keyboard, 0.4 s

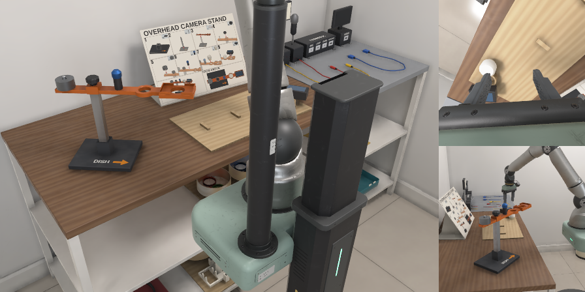R 140 621 1382, 5 100 7, -97 3 23, 70. Base. Camera 809, -1 56 83, 100 1 0

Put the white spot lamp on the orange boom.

> d77 f50 w26 k4 q2 j2
